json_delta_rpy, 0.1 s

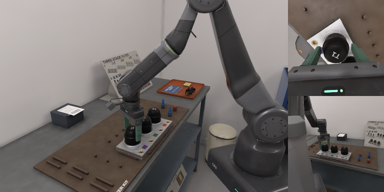R 444 -263 82, 0 0 -100, 29 -96 0, 80. Base. Camera 615 435 543, -28 -88 -38, -95 30 0

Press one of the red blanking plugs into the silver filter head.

{"arm": {"position": {"x": -3.4, "y": -1.7, "z": 24.5}, "rotation": {"roll": 0.0, "pitch": 0.0, "yaw": 2.2}}}
